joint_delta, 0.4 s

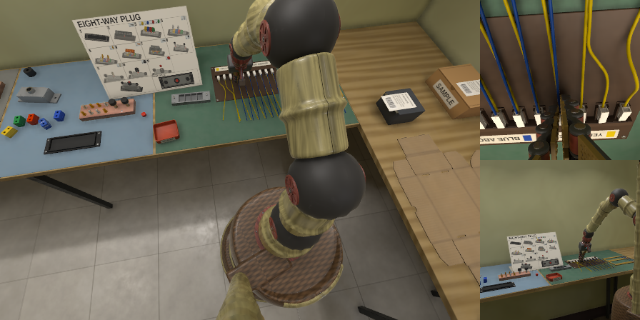R joints 15 7 42 85 -7 18 11, 690 -182 31, 44 -16 -88, 33 94 0, 1. Torso joints 29. Base. Camera 30 161 736, 37 -20 -91, -47 -88 0

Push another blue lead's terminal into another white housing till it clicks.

R500496503505499494501499 B500500500
